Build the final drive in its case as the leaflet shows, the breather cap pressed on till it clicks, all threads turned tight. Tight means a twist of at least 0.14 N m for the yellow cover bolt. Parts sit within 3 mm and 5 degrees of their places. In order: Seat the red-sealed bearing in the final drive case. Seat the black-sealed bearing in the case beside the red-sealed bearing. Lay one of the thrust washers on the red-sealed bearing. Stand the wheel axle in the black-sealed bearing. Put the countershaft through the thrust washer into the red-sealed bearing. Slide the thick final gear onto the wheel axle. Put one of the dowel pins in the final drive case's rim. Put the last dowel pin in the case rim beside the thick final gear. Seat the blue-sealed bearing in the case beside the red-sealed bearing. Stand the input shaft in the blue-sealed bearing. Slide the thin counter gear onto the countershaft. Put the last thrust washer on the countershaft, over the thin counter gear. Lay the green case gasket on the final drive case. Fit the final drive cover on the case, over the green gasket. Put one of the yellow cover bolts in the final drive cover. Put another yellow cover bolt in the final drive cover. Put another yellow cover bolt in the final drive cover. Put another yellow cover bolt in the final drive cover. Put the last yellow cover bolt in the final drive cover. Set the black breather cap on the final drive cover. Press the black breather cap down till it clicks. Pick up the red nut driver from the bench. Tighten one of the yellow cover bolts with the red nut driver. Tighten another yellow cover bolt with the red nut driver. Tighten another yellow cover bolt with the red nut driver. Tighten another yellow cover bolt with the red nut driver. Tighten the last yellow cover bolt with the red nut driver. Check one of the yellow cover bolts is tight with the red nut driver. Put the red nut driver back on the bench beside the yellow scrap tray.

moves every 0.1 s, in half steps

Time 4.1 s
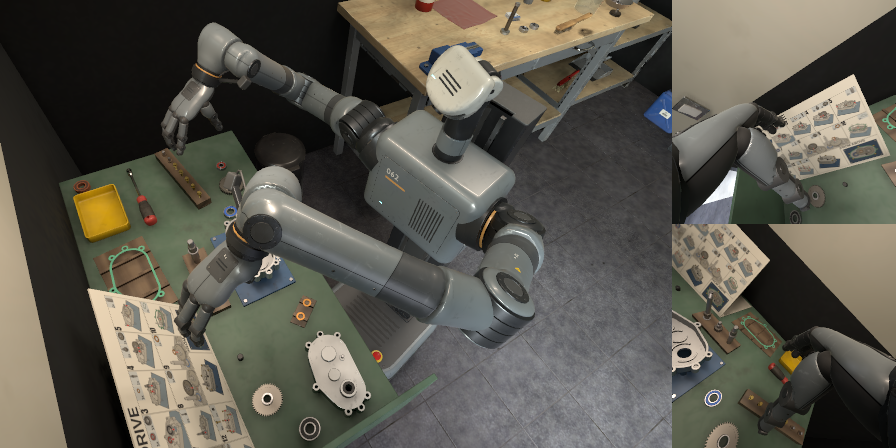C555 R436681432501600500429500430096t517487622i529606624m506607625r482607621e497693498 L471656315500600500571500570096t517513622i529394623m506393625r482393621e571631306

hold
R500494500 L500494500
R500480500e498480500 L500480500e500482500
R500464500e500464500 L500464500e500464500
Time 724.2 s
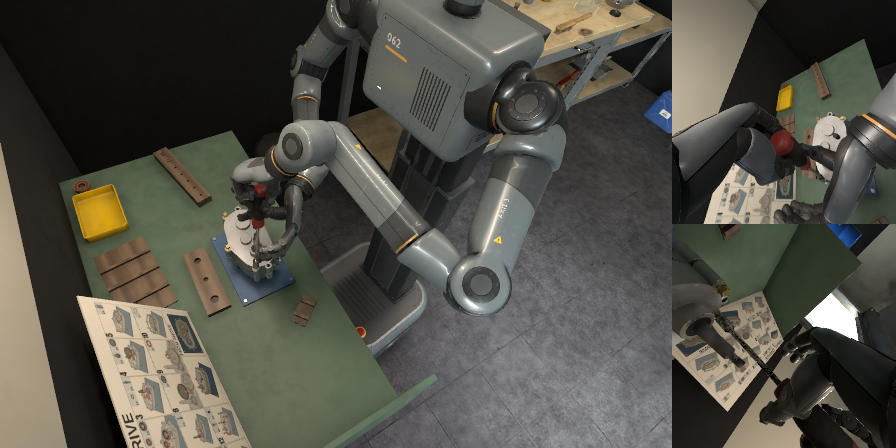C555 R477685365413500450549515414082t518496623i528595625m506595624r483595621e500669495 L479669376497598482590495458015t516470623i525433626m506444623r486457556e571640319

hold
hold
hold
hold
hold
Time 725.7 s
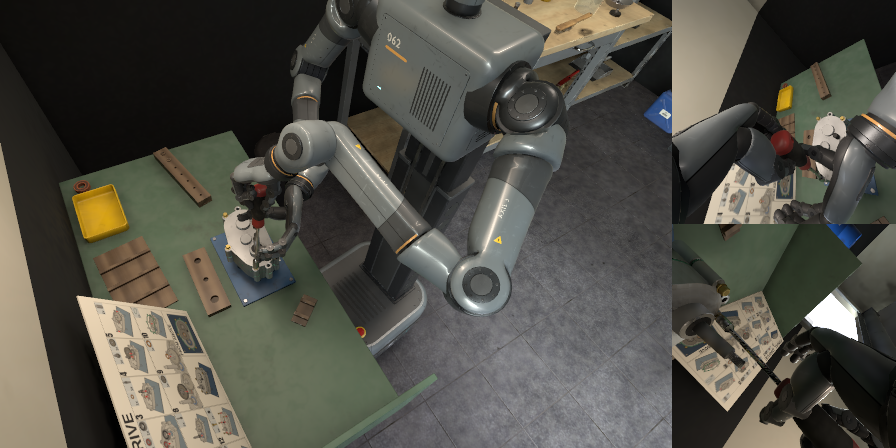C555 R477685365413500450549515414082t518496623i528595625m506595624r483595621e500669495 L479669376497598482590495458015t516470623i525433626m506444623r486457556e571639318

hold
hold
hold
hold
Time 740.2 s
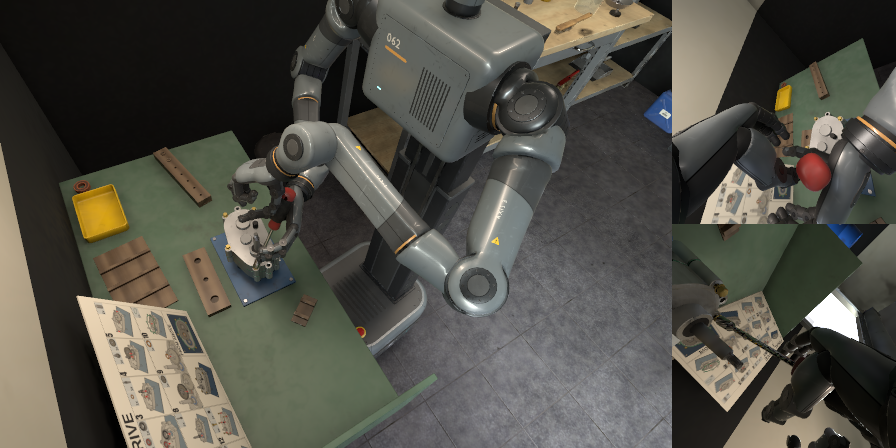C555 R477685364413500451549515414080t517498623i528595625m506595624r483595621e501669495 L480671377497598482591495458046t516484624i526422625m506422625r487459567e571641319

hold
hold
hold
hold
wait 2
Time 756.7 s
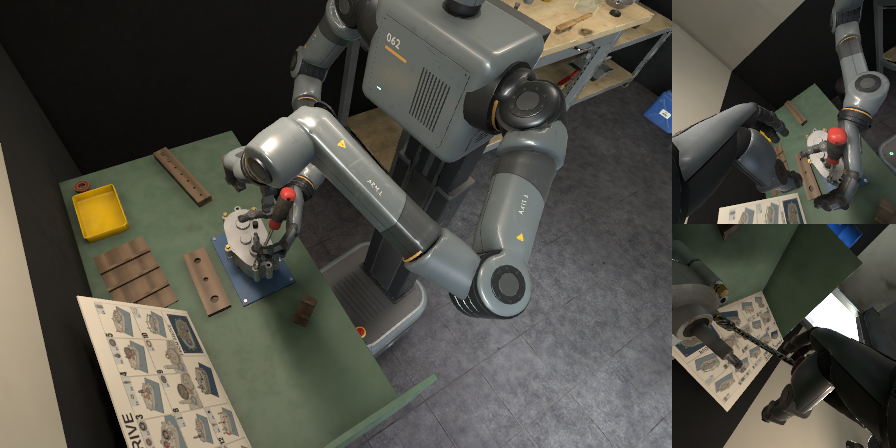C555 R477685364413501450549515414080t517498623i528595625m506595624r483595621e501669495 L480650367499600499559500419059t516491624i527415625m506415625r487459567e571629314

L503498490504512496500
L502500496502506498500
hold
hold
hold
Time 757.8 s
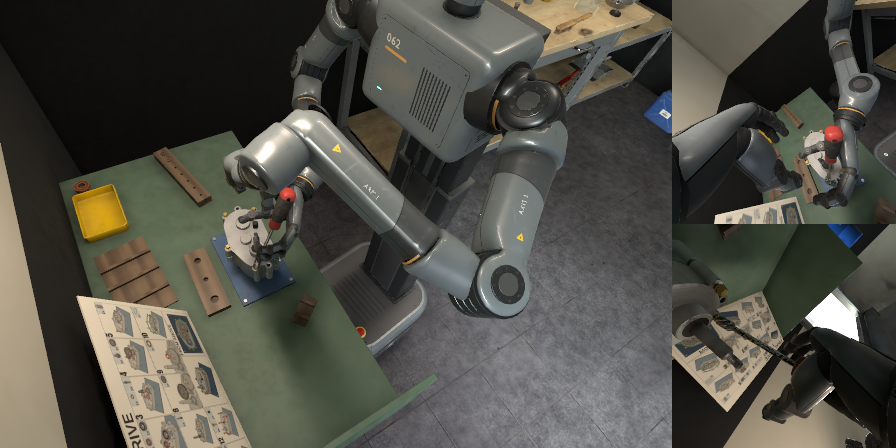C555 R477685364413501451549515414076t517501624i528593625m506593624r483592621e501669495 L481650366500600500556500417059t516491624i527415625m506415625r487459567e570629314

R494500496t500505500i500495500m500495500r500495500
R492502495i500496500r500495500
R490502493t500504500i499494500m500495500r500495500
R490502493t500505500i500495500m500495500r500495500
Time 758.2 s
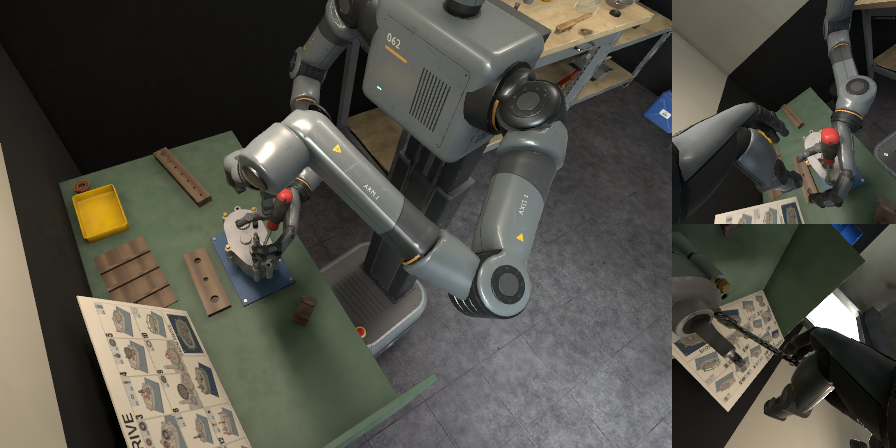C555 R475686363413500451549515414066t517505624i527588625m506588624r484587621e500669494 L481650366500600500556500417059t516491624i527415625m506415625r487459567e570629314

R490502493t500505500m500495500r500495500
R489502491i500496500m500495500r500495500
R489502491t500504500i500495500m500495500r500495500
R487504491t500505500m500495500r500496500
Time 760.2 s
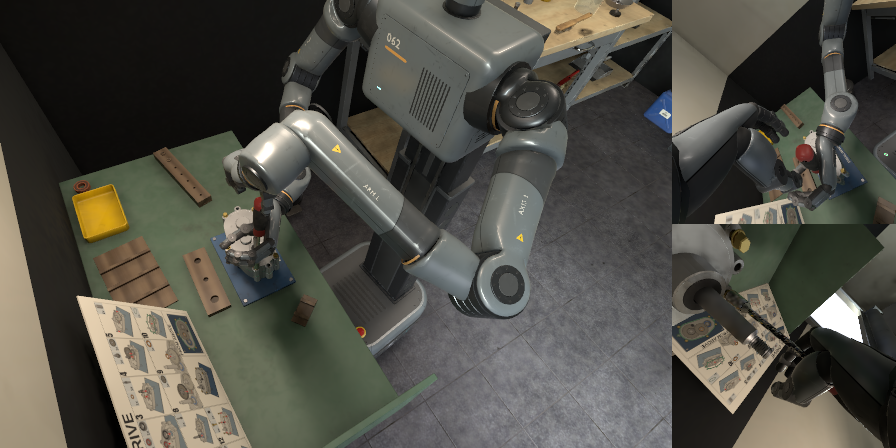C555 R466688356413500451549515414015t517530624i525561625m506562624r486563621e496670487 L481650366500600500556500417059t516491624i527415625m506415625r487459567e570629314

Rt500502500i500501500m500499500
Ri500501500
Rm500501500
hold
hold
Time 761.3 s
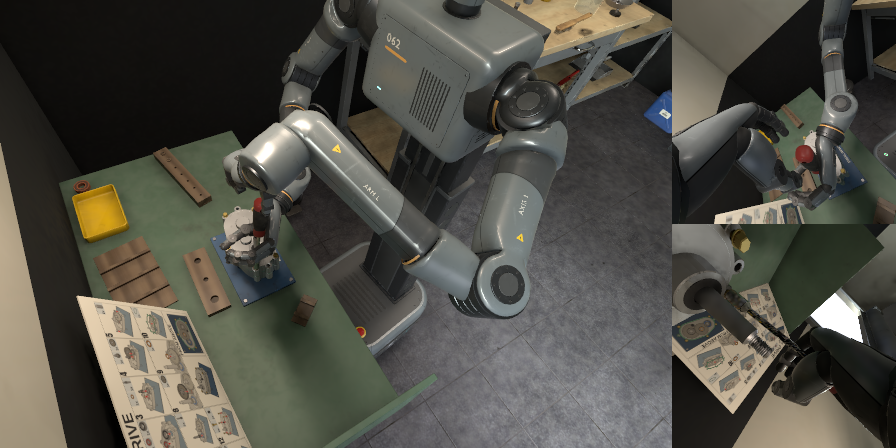C555 R466688356413500451549515414014t517532624i525562625m506562624r486563621e496670487 L481650366500600500556500417059t516491624i527415625m506415625r487459567e570629314

hold
hold
hold
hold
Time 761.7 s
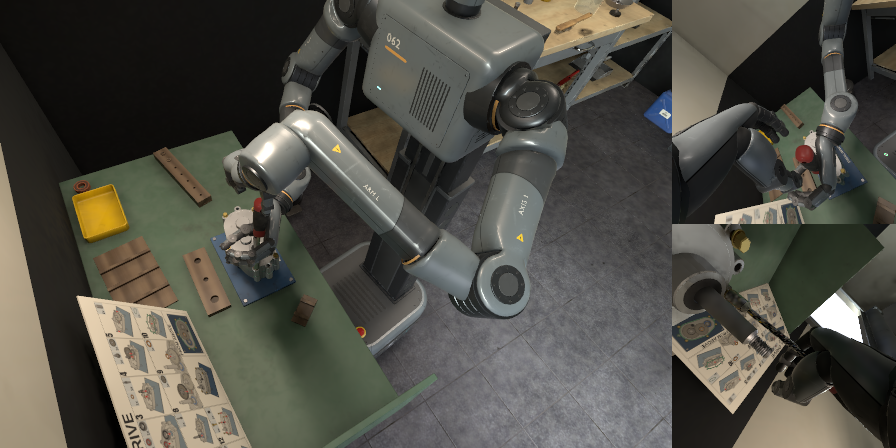C555 R466688356413501451549515414014t517532624i525562625m506562624r486563621e496670487 L481650366500600500556500417059t516491624i527415625m506415625r487459567e570629314

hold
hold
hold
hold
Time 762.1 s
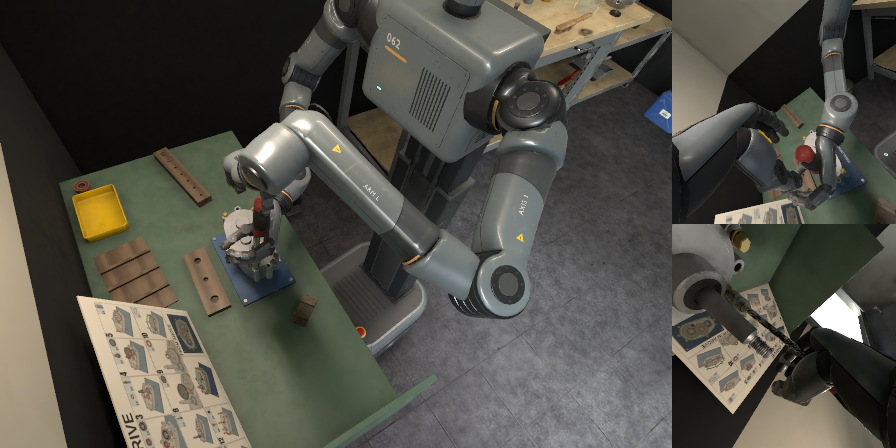C555 R466688356413501451549515414014t517532624i525562625m506562624r486563621e496670487 L481650366500600500556500417059t516491624i527415625m506415625r487459567e570629314

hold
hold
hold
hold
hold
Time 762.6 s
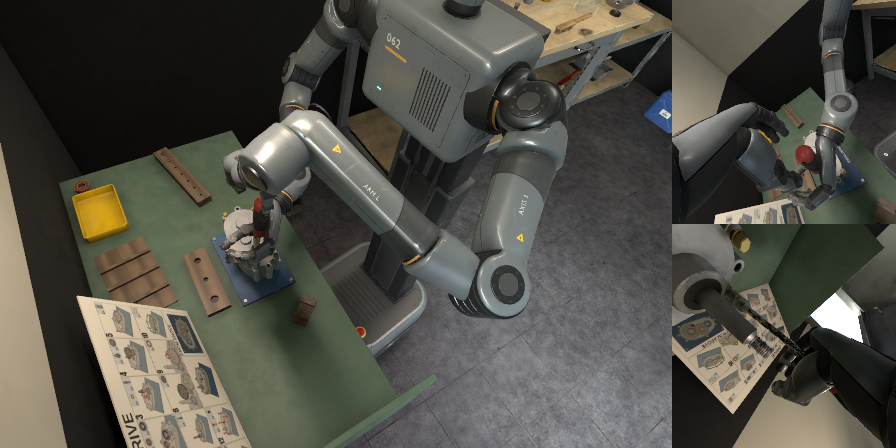C555 R466688356413500451549515414014t517532624i525562625m506562624r486563621e496670487 L481650366500600500556500417059t516491624i527415625m506415625r487459567e570629314

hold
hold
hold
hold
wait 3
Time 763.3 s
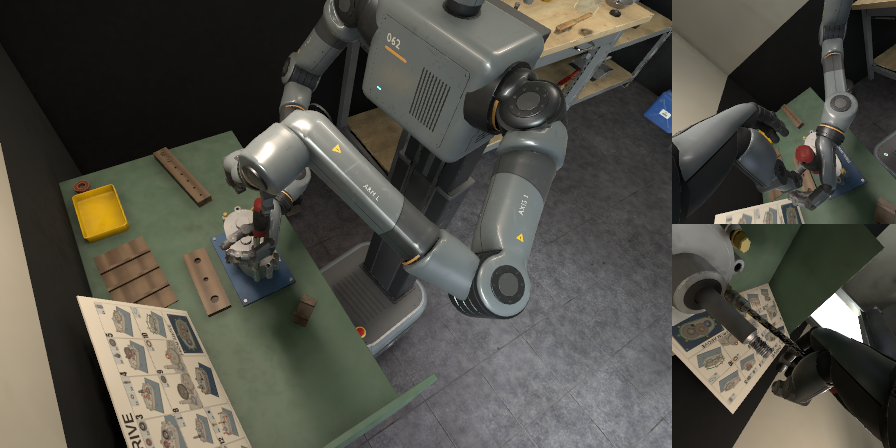C555 R466688356413501451549515414014t517532624i525562625m506562624r486563621e496670487 L481650366500600500556500417059t516491624i527415625m506415625r487459567e570629314

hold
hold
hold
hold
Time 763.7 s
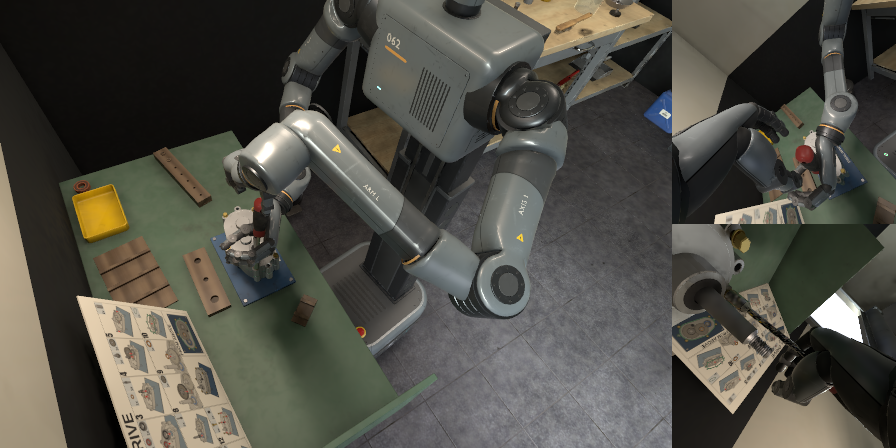C555 R466688356413501451549515414014t517532624i525562625m506562624r486563621e496670487 L481650366500600500556500417059t516491624i527415625m506415625r487459567e570629314

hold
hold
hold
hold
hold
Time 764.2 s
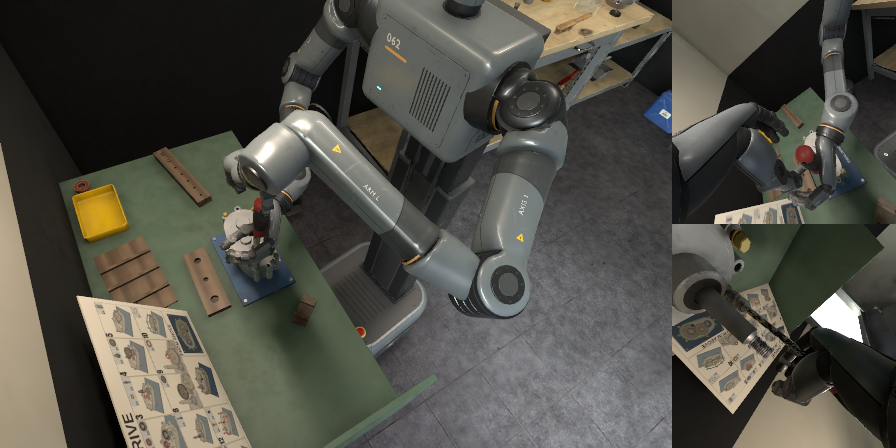C555 R466688356413500451549515414014t517532624i525562625m506562624r486563621e496670487 L481650366500600500556500417059t516491624i527415625m506415625r487459567e570629314

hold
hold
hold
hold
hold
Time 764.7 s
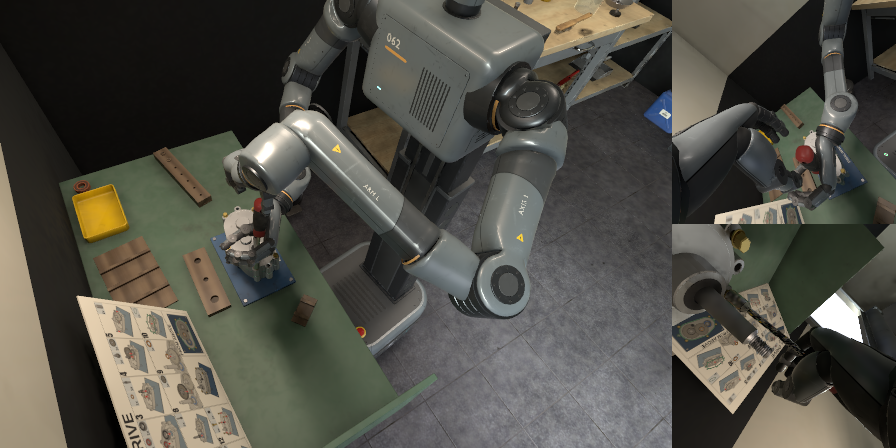C555 R466688356413501451549515414014t517532624i525562625m506562624r486563621e496670487 L481650366500600500556500417059t516491624i527415625m506415625r487459567e570629314

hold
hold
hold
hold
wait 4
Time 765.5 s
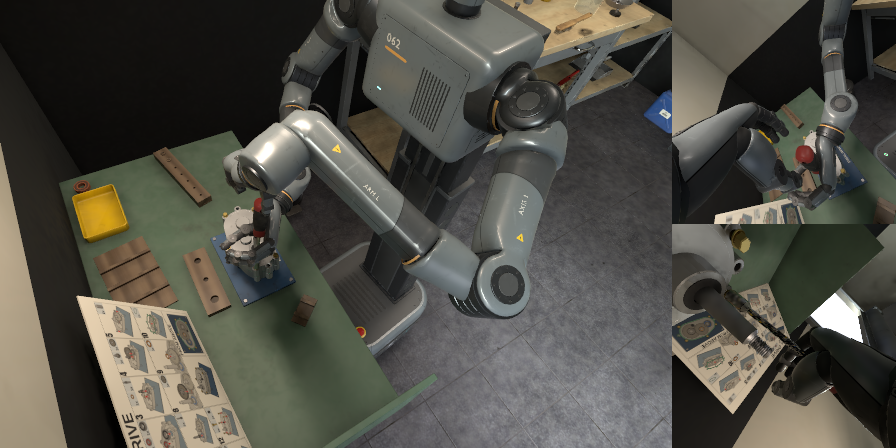C555 R466688356413501451549515414014t517532624i525562625m506562624r486563621e496670487 L481650366500600500556500417059t516491624i527415625m506415625r487459567e570629314

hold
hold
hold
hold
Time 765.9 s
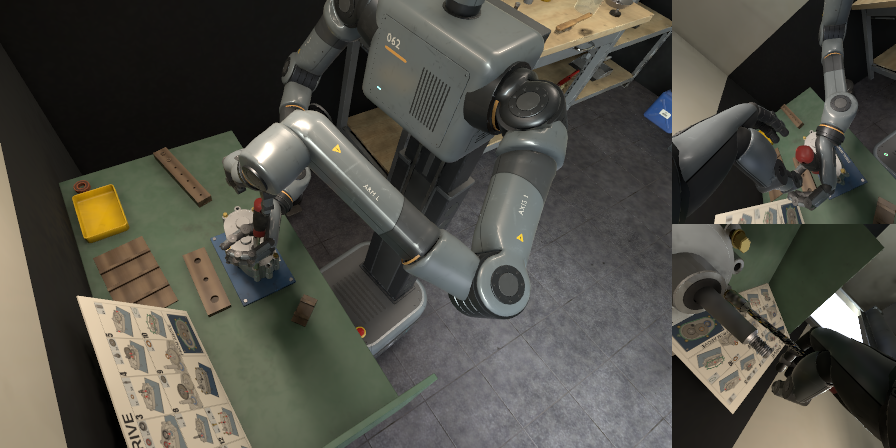C555 R466688356413501451549515414014t517532624i525562625m506562624r486563621e496670487 L481650366500600500556500417059t516491624i527415625m506415625r487459567e570629314

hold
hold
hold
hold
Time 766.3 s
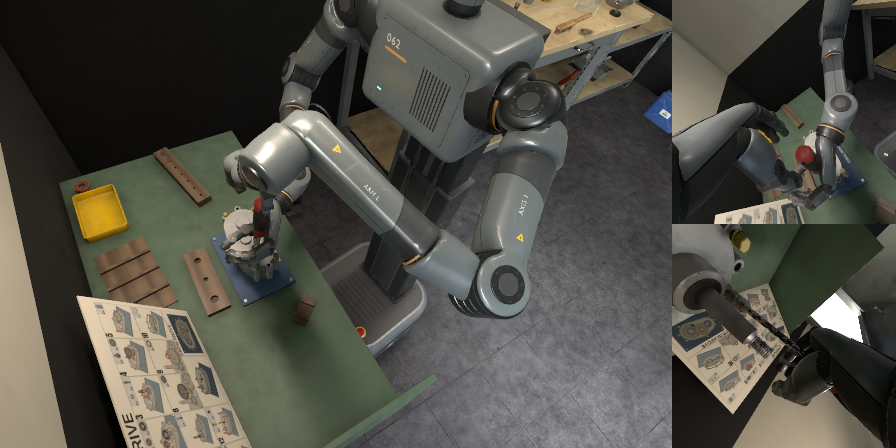C555 R466688356413501451549515414014t517532624i525562625m506562624r486563621e496670487 L481650366500600500556500417059t516491624i527415625m506415625r487459567e570629314

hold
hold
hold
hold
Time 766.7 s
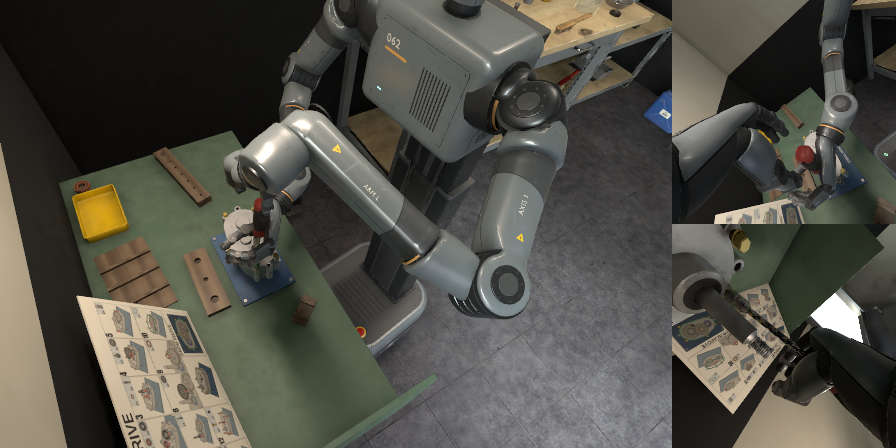C555 R466688356413501451549515414014t517532624i525562625m506562624r486563621e496670487 L481650366500600500556500417059t516491624i527415625m506415625r487459567e570629314

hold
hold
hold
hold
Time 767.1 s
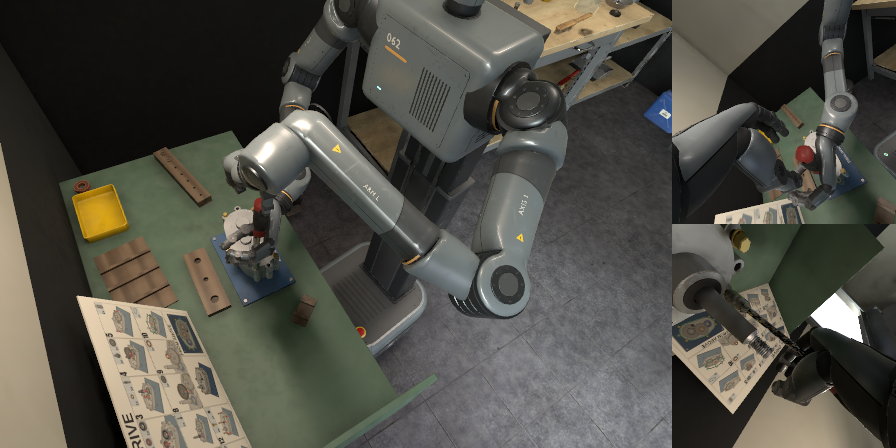C555 R466688356413501451549515414014t517532624i525562625m506562624r486563621e496670487 L481650366500600500556500417059t516491624i527415625m506415625r487459567e570629314

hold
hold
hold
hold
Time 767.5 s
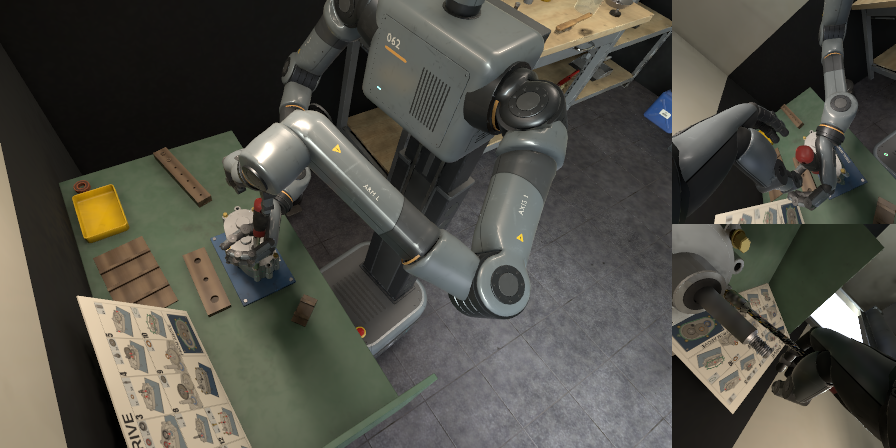C555 R466688356413501451549515414014t517532624i525562625m506562624r486563621e496670487 L481650366500600500556500417059t516491624i527415625m506415625r487459567e570629314

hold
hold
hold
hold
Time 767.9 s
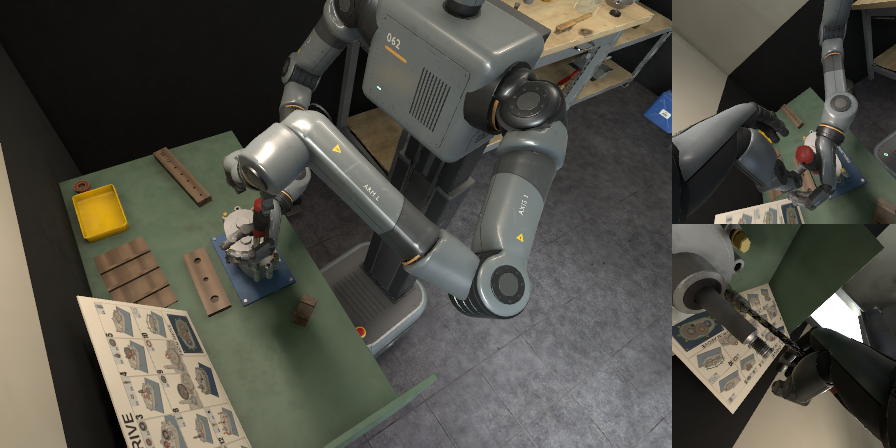C555 R466688356413501451549515414014t517532624i525562625m506562624r486563621e496670487 L481650366500600500556500417059t516491624i527415625m506415625r487459567e570629314

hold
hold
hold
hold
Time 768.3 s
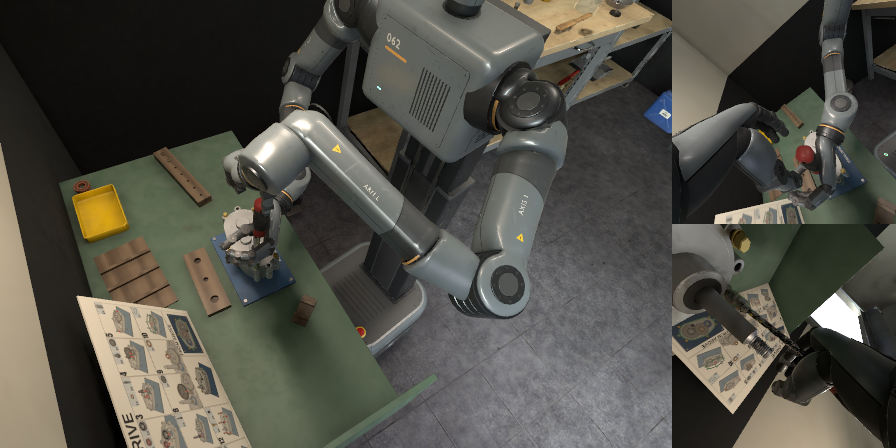C555 R466688356413501451549515414014t517532624i525562625m506562624r486563621e496670487 L481650366500600500556500417059t516491624i527415625m506415625r487459567e570629314

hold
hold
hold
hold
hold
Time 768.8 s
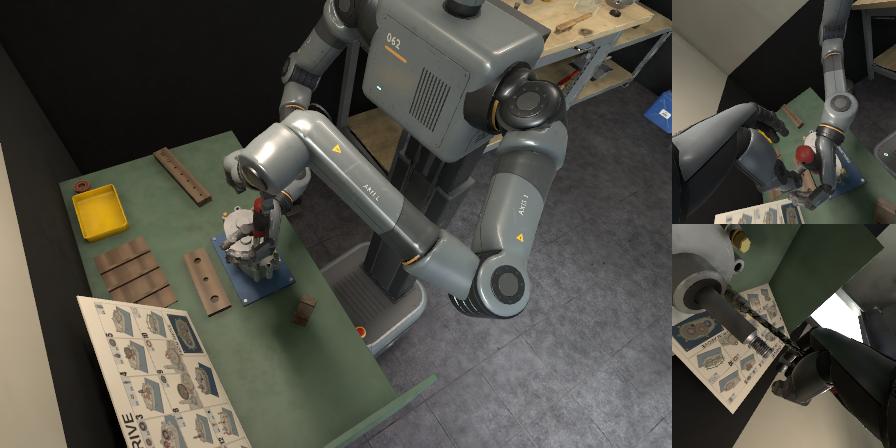C555 R466688356413500451549515414014t517532624i525562625m506562624r486563621e496670487 L481650366500600500556500417059t516491624i527415625m506415625r487459567e570629314

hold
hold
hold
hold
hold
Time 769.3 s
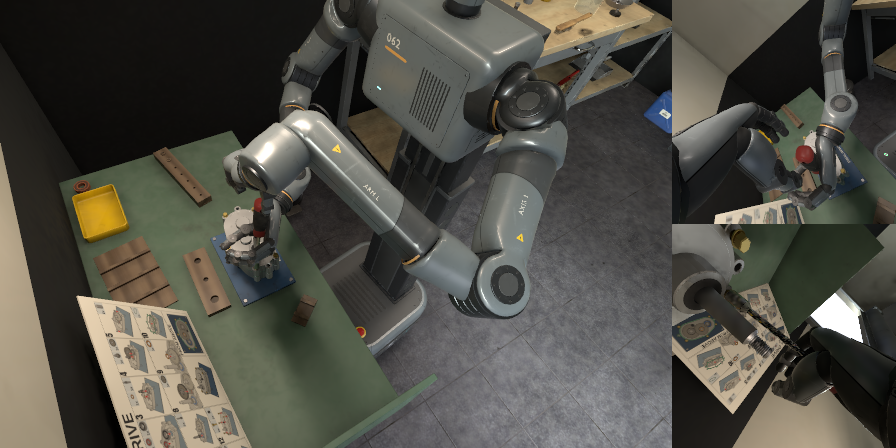C555 R466688356413500451549515414014t517532624i525562625m506562624r486563621e496670487 L481650366500600500556500417059t516491624i527415625m506415625r487459567e570629314

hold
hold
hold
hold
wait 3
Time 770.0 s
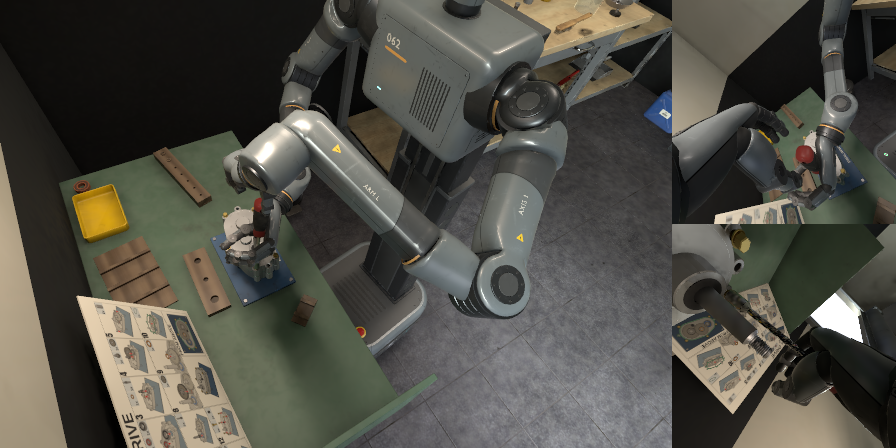C555 R466688356413500451549515414014t517532624i525562625m506562624r486563621e496670487 L481650366500600500556500417059t516491624i527415625m506415625r487459567e570629314

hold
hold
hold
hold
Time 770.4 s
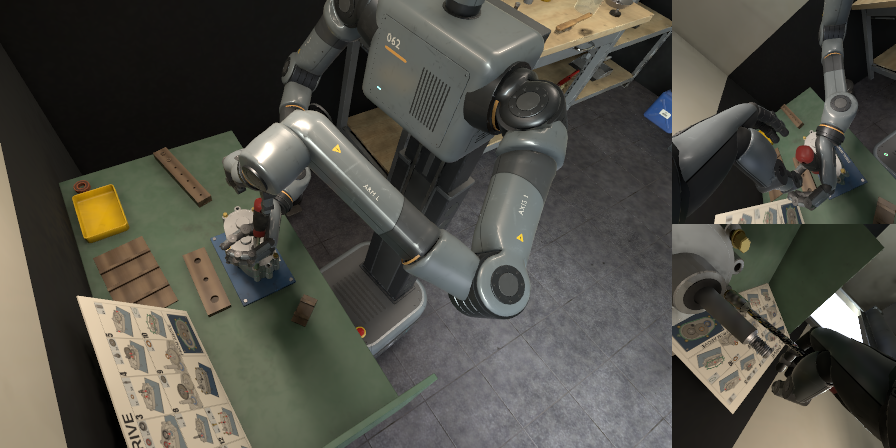C555 R466688356413500451549515414014t517532624i525562625m506562624r486563621e496670487 L481650366500600500556500417059t516491624i527415625m506415625r487459567e570629314

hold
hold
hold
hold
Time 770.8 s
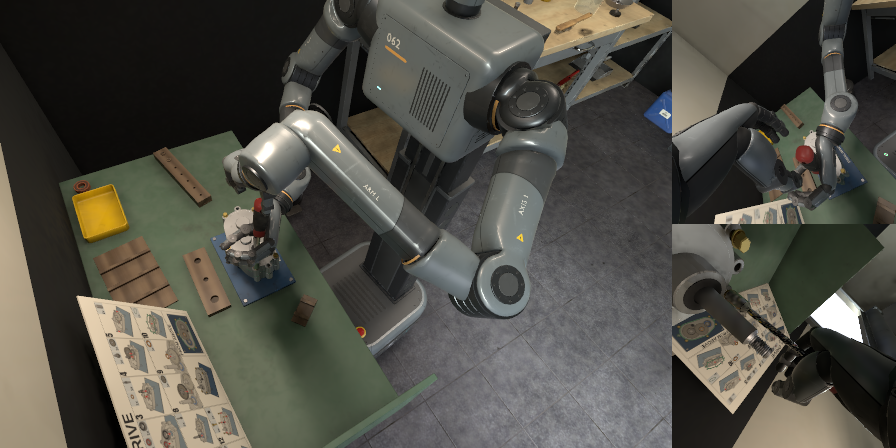C555 R466688356413501451549515414014t517532624i525562625m506562624r486563621e496670487 L481650366500600500556500417059t516491624i527415625m506415625r487459567e570629314

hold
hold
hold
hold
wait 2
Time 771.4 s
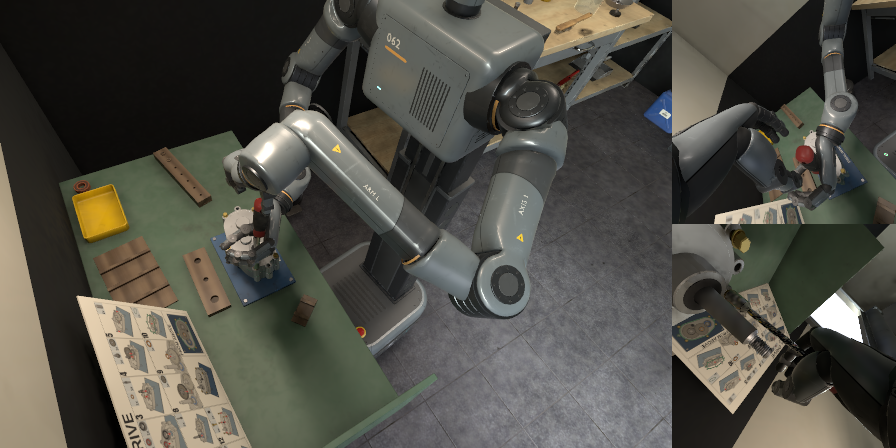C555 R466688356413501451549515414014t517532624i525562625m506562624r486563621e496670487 L481650366500600500556500417059t516491624i527415625m506415625r487459567e570629314

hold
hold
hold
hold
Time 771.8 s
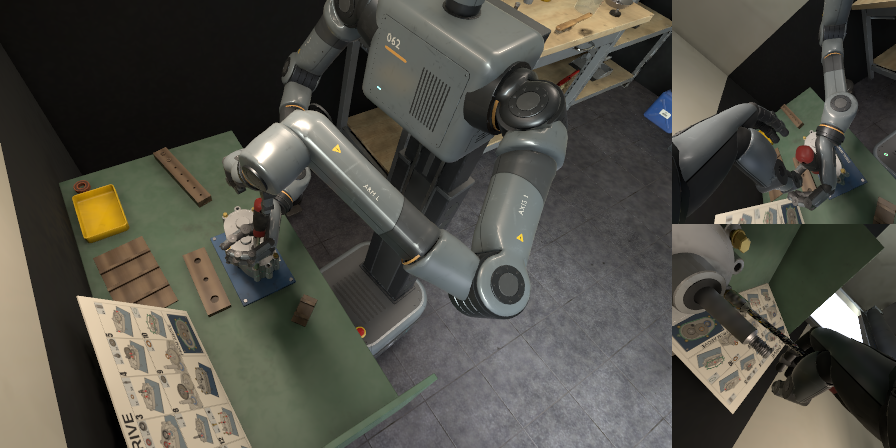C555 R466688356413501451549515414014t517532624i525562625m506562624r486563621e496670487 L481650366500600500556500417059t516491624i527415625m506415625r487459567e570629314

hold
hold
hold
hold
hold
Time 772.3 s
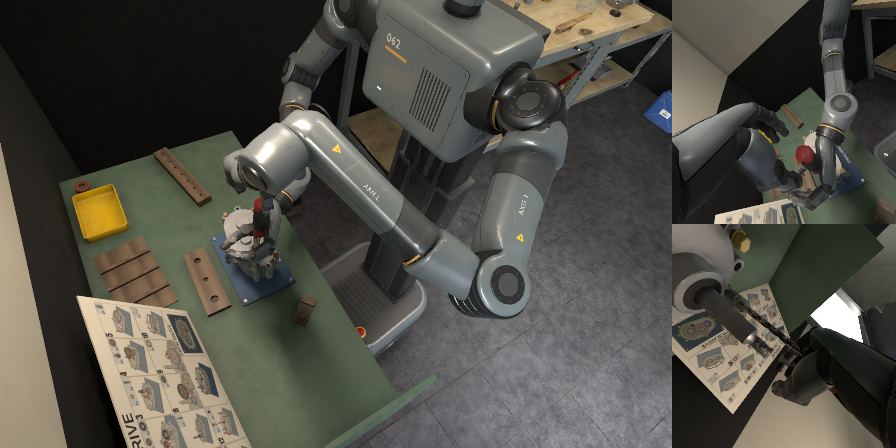C555 R466688356413501451549515414014t517532624i525562625m506562624r486563621e496670487 L481650366500600500556500417059t516491624i527415625m506415625r487459567e570629314

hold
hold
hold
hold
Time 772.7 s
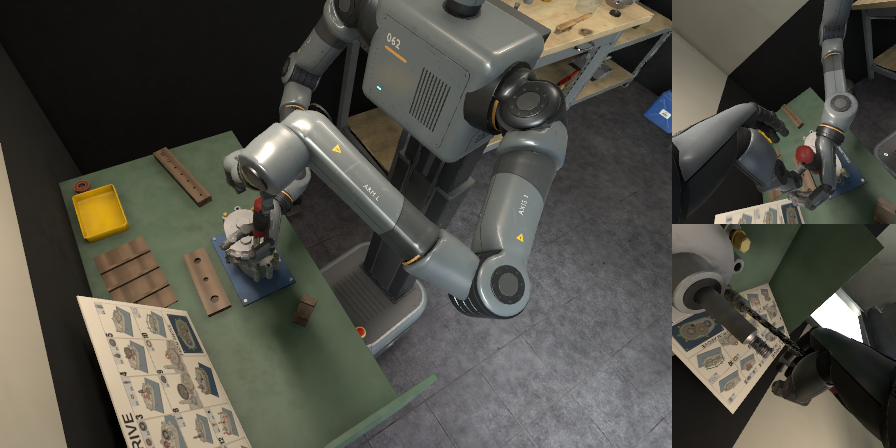C555 R466688356413501451549515414014t517532624i525562625m506562624r486563621e496670487 L481650366500600500556500417059t516491624i527415625m506415625r487459567e570629314

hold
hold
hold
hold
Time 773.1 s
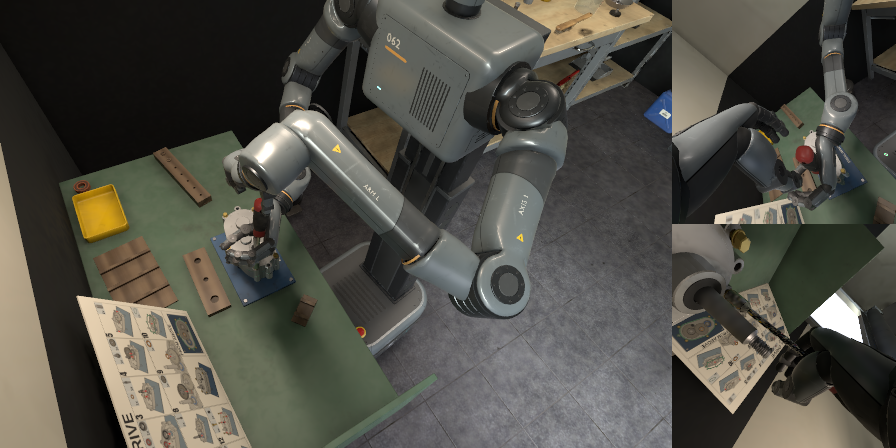C555 R466688356413501451549515414014t517532624i525562625m506562624r486563621e496670487 L481650366500600500556500417059t516491624i527415625m506415625r487459567e570629314

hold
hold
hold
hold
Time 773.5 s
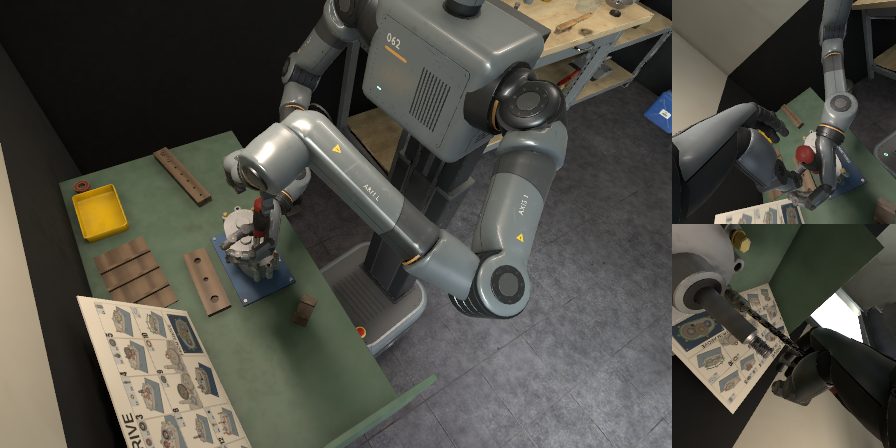C555 R466688356413501451549515414014t517532624i525562625m506562624r486563621e496670487 L481650366500600500556500417059t516491624i527415625m506415625r487459567e570629314

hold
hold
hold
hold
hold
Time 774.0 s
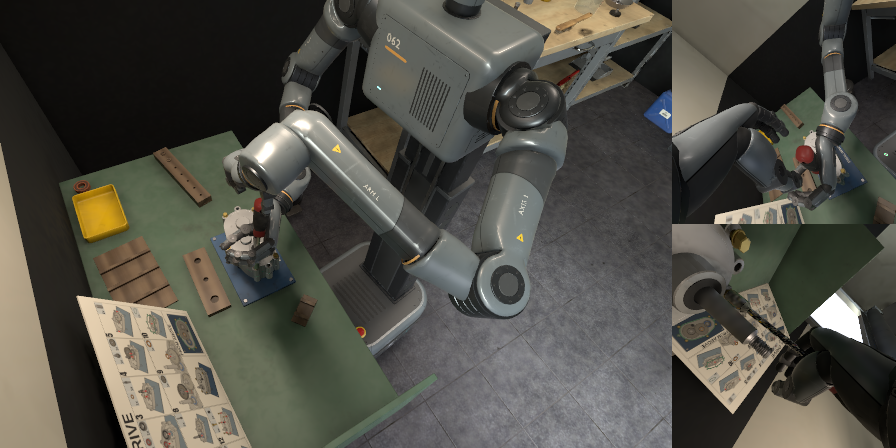C555 R466688356413500451549515414014t517532624i525562625m506562624r486563621e496670487 L481650366500600500556500417059t516491624i527415625m506415625r487459567e570629314

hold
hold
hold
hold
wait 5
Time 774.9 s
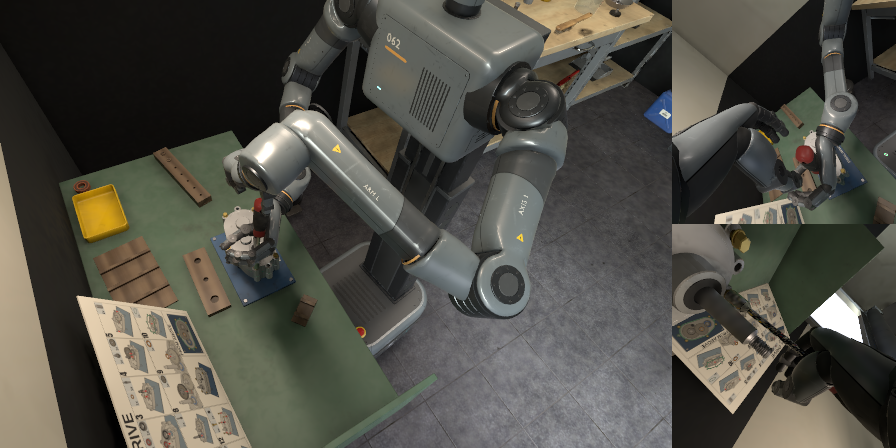C555 R466688356413501451549515414014t517532624i525562625m506562624r486563621e496670487 L481650366500600500556500417059t516491624i527415625m506415625r487459567e570629314

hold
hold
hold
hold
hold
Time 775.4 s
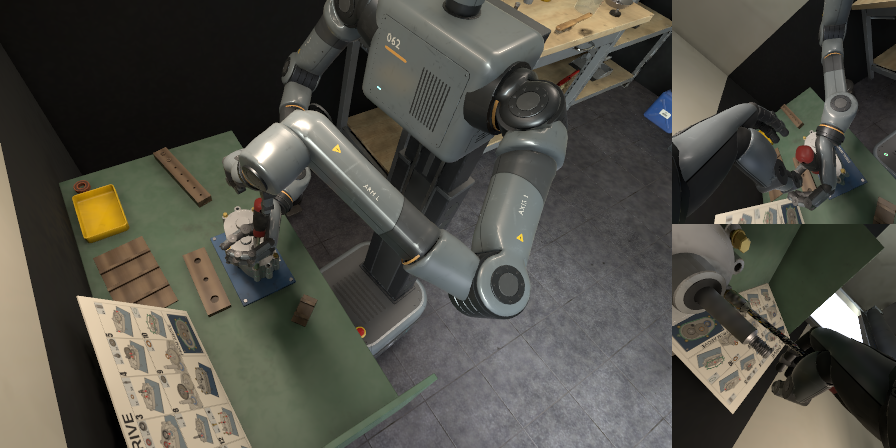C555 R466688356413500451549515414014t517532624i525562625m506562624r486563621e496670487 L481650366500600500556500417059t516491624i527415625m506415625r487459567e570629314

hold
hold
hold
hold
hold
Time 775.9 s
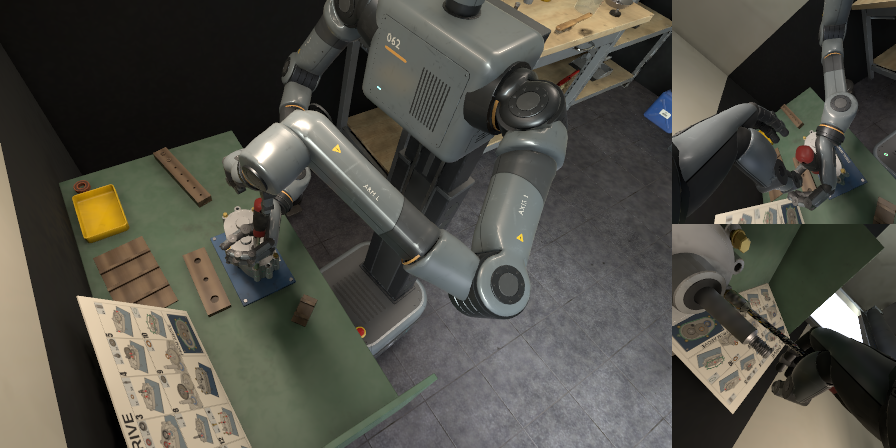C555 R466688356413501451549515414014t517532624i525562625m506562624r486563621e496670487 L481650366500600500556500417059t516491624i527415625m506415625r487459567e570629314

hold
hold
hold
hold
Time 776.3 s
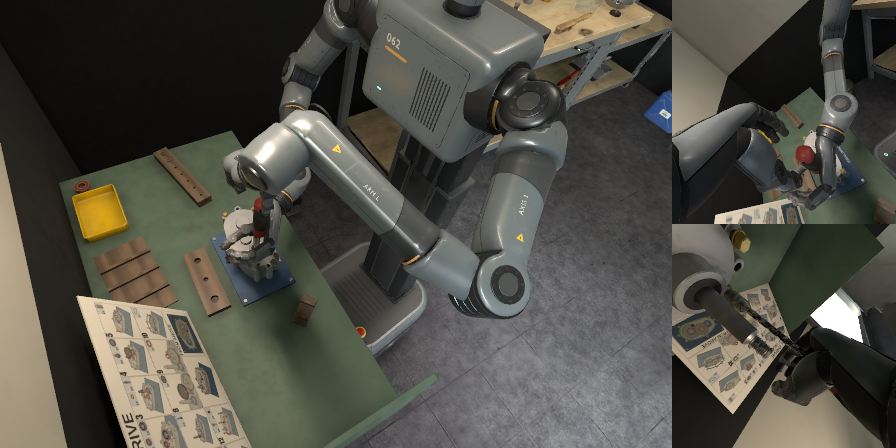C555 R466688356413500451549515414014t517532624i525562625m506562624r486563621e496670487 L481650366500600500556500417059t516491624i527415625m506415625r487459567e570629314

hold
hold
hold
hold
L502500500500502500500t500499500i500501500m500501500
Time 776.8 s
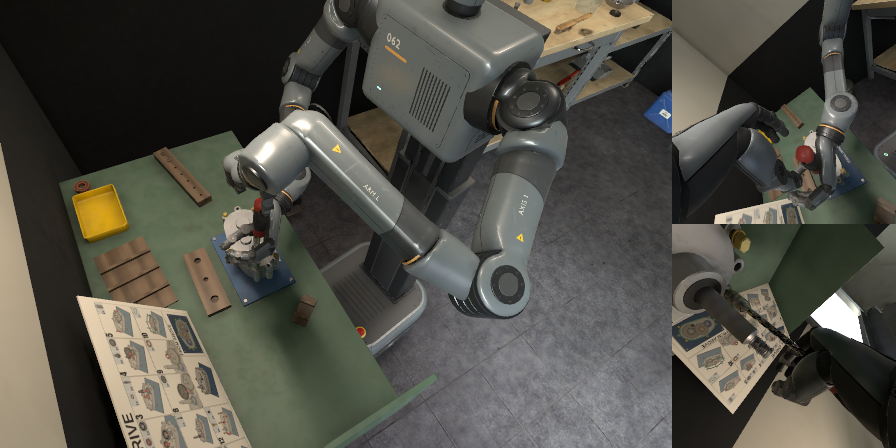C555 R466688356413501451549515414014t517532624i525562625m506562624r486563621e496670487 L481650366500600500555500417059t516491624i527415625m506415625r487459567e570629314

L504502502498512502500t501498500
L506504506494522504500t501493500i500503500m500503500r500500499
L507508511492534505500t500499500i500501500m500501500r500501500
L511510513489542507500t500495500i500503500m500503500r500500499
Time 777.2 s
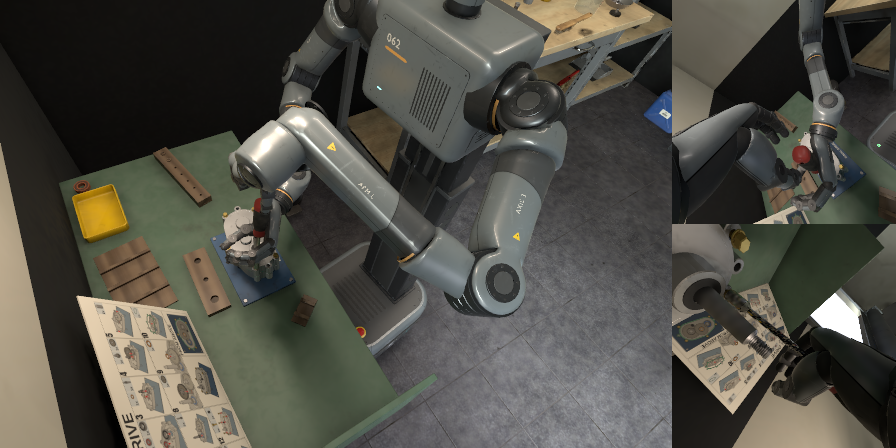C555 R466688356413500451549515414014t517532624i525562625m506562624r486563621e496670487 L482652367496600496538498407053t517487624i527417625m506417625r487460567e569629314

L511508513489544507500t500501500r500500501
L511508511490540505500t500497500r500500499
L509510509492532503500t500501500i500501500m500501500r500500501
L506514506496522504500t500496500i500502500m500502500r500500499
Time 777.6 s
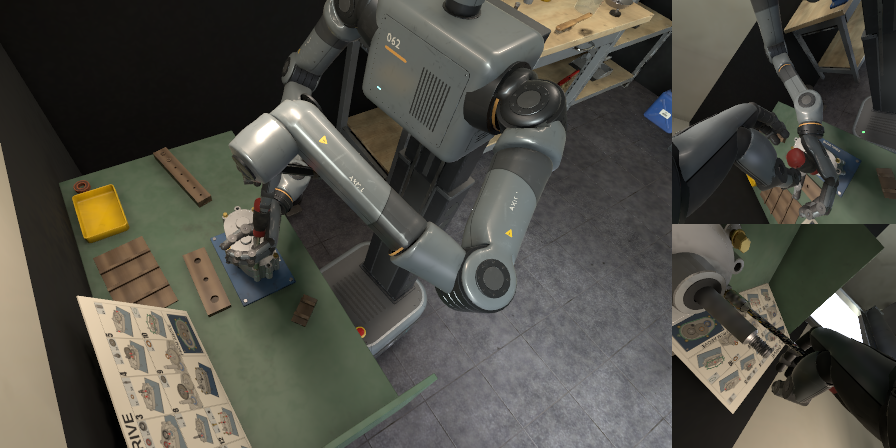C555 R466688356413501451549515414014t517532624i525562625m506562624r486563621e496670487 L484654369490599491512492401050t517486624i527419625m506419625r487460567e566628315

L502522502498512502500t500501500i500501500m500501500r500500501
L498532498
L496540496
L494544496t500500499i500501500
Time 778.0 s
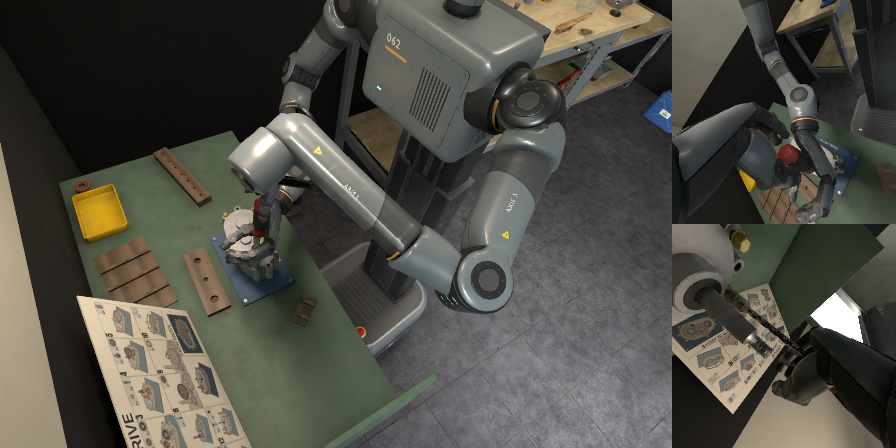C555 R466688356413501451549515414014t517532624i525562625m506562624r486563621e496670487 L483661369489599491508491401049t517486624i527420625m506420625r487460567e566631316

L496542496t500499500
L496538496t500497500i500503500m500503500
L498528498t500497500i500502500m500502500r500500499
L498520498t500493499i500503499m500504499r500500497
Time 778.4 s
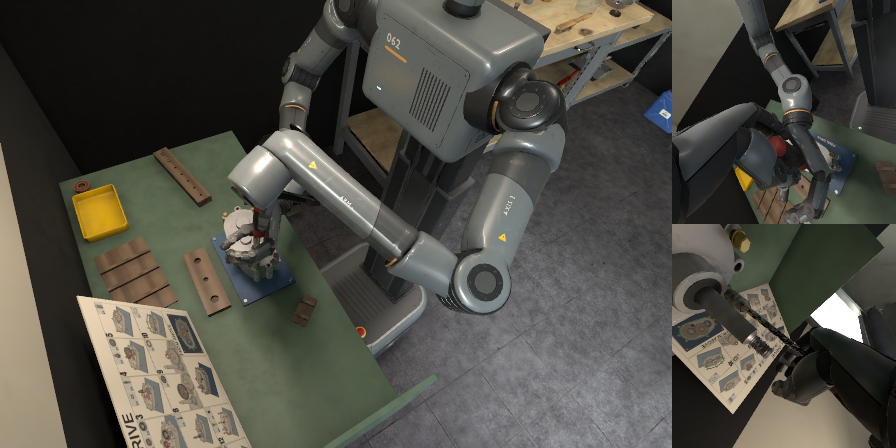C555 R466688356413501451549515414014t517532624i525562625m506562624r486563621e496670487 L483668368490599491508492401045t517484624i526423625m506422625r487460567e567634317

L498514498t500499500i500501500m500501500r500500499
L500508500t500495500i500503500m500503500
L500504500t500502501i500500501m500500501
Lt500501500r500500501
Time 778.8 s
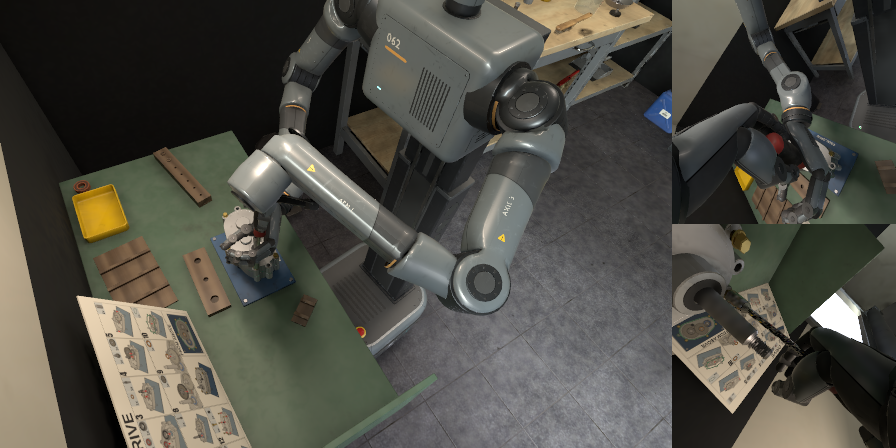C555 R466688356413500451549515414014t517532624i525562625m506562624r486563621e496670487 L482670368489599491508492401040t517481624i526425625m506424625r487460566e567635318

Li500499500m500499500
hold
hold
hold
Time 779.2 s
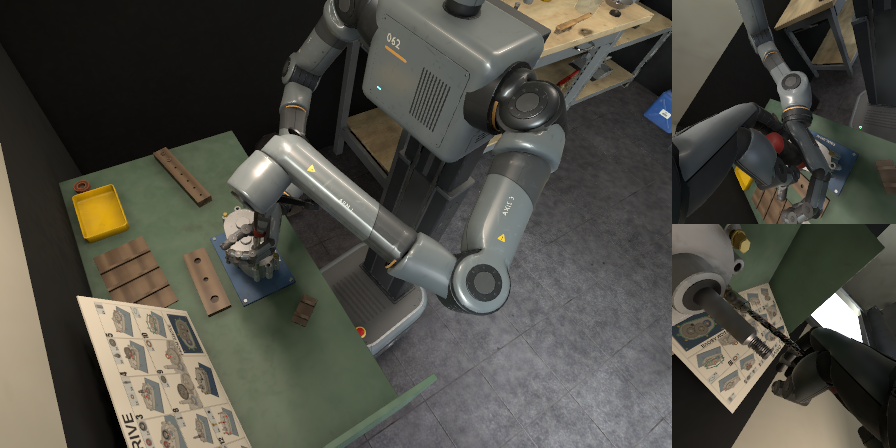C555 R466688356413500451549515414014t517532624i525562625m506562624r486563621e496670487 L482670368489599491509492401042t517482623i526424624m506424625r487460567e567635318

hold
Lt500498500i500502500m500502500
L502502502t500492500i499507500m500508500
Lt500488500i499511500m500512500
Lt500489500i499511500m500512500
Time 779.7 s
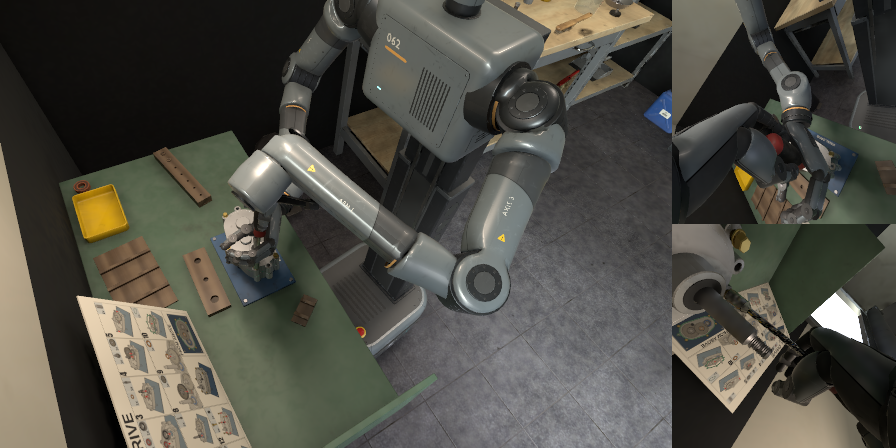C555 R466688356413500451549515414014t517532624i525562625m506562624r486563621e496670487 L482670368490599491509492401029t517476624i526430625m506430625r487460567e567635318

Lt500490500i499510500
Rt499500500 Lt500497499i500502499m500503499
Lt501491498i500504499m500505498r500500497
Lt501489497i500505498m500508497
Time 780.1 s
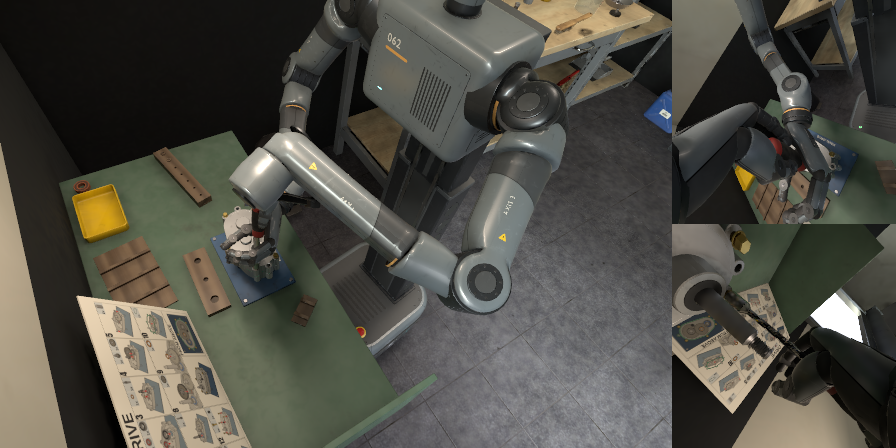C555 R466688356413500451549515414014t517532624i525562625m506562624r486563621e496670487 L483669368489599490508491401022t517473624i525435624m506434625r487460566e567635317

Lr500500497
Lr500500497
Lr500500497
Lr500500497
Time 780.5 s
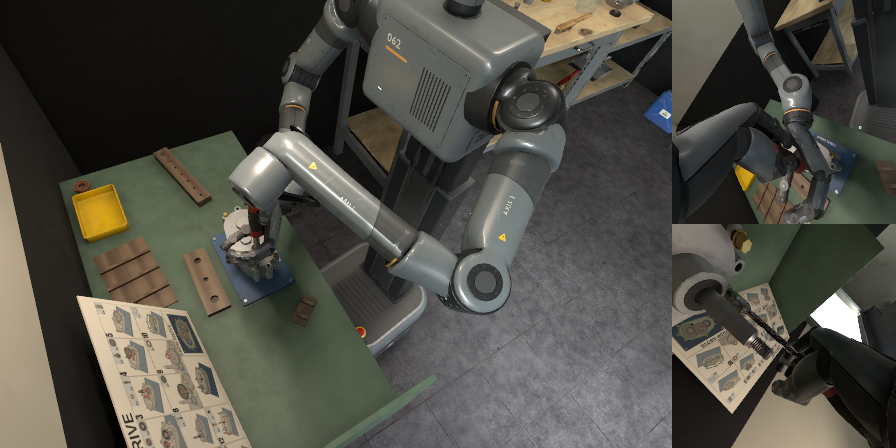C555 R466688356413499451549515414013t518532624i525562625m506562624r486563621e495670487 L482669368489599490508491401014t519468622i525440623m506435624r487460562e567634317

Lr500500497
hold
Lr500499497
hold
